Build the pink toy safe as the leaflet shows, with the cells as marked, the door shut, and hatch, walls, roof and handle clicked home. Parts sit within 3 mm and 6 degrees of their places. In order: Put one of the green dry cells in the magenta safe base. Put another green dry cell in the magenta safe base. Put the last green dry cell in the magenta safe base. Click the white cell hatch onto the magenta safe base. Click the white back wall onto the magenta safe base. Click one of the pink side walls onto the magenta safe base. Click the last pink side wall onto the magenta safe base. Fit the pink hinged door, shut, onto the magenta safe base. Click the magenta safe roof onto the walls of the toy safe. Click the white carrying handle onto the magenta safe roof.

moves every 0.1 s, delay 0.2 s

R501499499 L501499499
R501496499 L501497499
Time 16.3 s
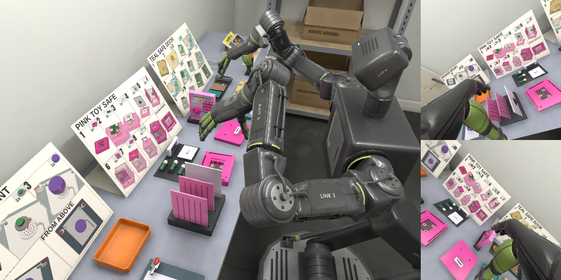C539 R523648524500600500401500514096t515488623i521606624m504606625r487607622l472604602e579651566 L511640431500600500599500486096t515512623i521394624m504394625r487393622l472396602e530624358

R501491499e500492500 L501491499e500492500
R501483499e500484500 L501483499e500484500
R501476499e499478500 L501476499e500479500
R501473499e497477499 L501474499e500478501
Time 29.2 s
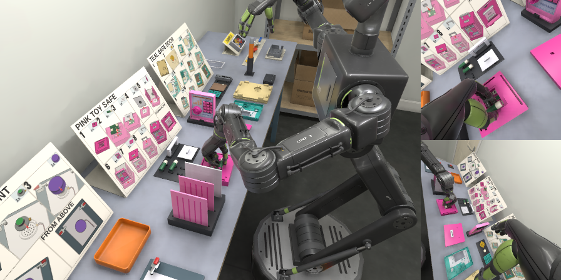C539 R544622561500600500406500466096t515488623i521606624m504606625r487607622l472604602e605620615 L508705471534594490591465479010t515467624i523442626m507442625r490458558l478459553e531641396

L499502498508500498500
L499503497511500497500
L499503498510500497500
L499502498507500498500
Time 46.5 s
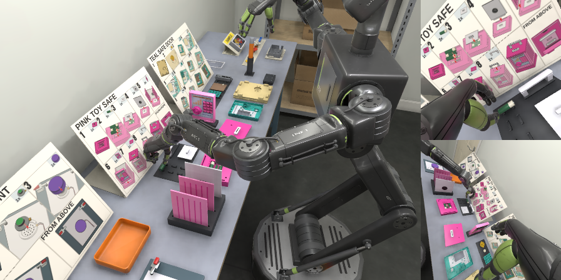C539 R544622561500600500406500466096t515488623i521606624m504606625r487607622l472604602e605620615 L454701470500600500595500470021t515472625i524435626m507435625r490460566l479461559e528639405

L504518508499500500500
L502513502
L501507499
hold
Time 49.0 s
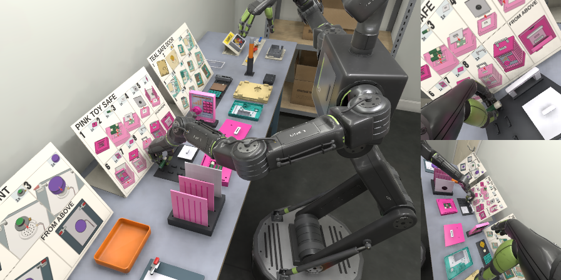C539 R544622561500600500406500466096t515488623i521606624m504606625r487607622l472604602e605620615 L456706474500600499594500465010t515466625i524441626m506440625r490458559l479459553e528643408

L519484497500534500500e504492482
L520487497501536500500t501493498e503495486
L520489497500536500500i499503499
L521491497500536500500t501492498r500500499l500500499
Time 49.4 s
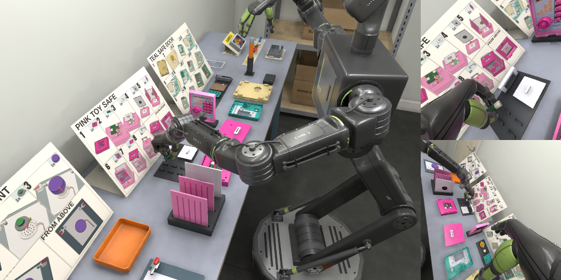C539 R544622561500600500406500466096t515488623i521606624m504606625r487607622l472604602e605620615 L463698473499600499569500428011t515466624i524441626m506441625r490458560l478459554e529639400

L521493498500537499500i499504499
L521494497500537499500
L521495498500537499500
L521496498500537500500
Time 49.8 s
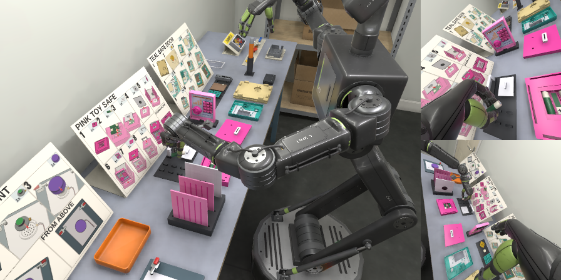C539 R544622561500600500406500466096t515488623i521606624m504606625r487607622l472604602e604620615 L472695473498600499522500402010t515466624i524441626m506441625r490458559l478459553e530640398

L520497497500536500500
L521497497500536499500e494497519
L521498497500537499500e493495522
L520499497500537500500e494496522
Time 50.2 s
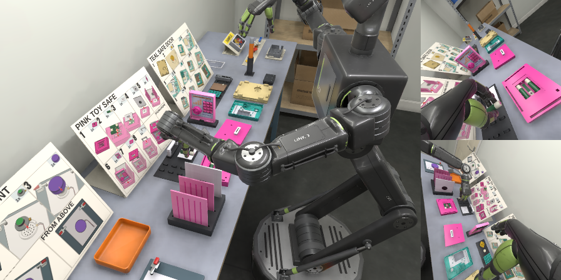C539 R544622561500600500406500466096t515488623i521606624m504606625r487607622l472604602e604620615 L481694472498600500468500405010t515466624i524441626m506441625r490458559l478459553e529642403

L521500497499536500500e495499522
L521501497499536500500e495498522
L520502497500536499500e497498521
L520503497500536499500e497498520
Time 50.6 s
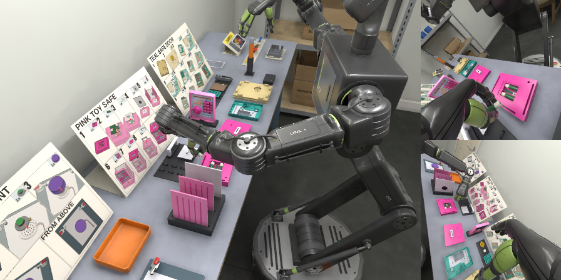C539 R544622561500600500406500466096t515488623i521606624m504606625r487607622l472604602e605620615 L489694472498600502423499436010t515466624i524441626m506441625r490458559l478459553e526641411

L521505497500536500500
L521508497500536500500
L519512498500534500500t501494499e498496514
L516517497499528500500e498496513
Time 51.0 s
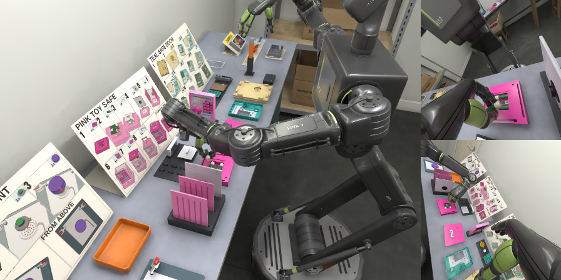C539 R544622561500600500406500466096t515488623i521606624m504606625r487607622l472604602e604620615 L498696471499600503401500485010t515466624i524441626m506441625r490458559l478459553e525640418

L511518498500519500500t501493499
L506516498500509500500t501494498i500503499
L502510499
Lr500500501l501500501
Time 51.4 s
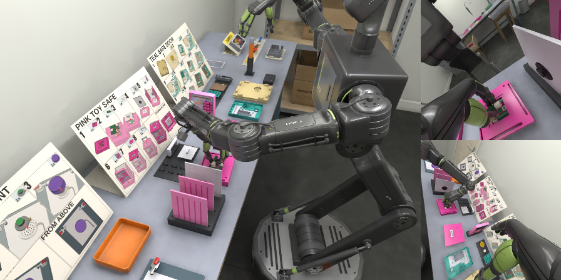C539 R544622561500600500406500466096t515488623i521606624m504606625r487607622l472604602e604620615 L504704471500600502403500522010t515466625i524441626m506441625r490458559l478459553e525641423

Lt500495499
L501499499
hold
hold
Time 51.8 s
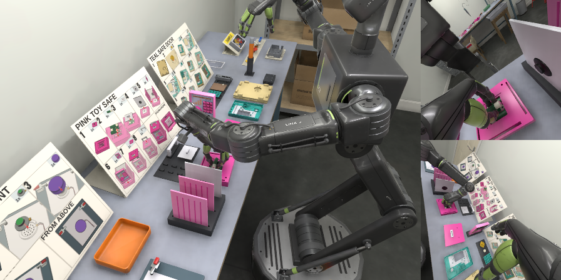C539 R544622561500600500406500466096t515488623i521606624m504606625r487607622l472604602e604620615 L504705471500600502403500522011t515467624i524441626m506441625r490458560l479459554e525642423

hold
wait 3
L502500500496500501500
L502502500491500502500
L502503500489500503500
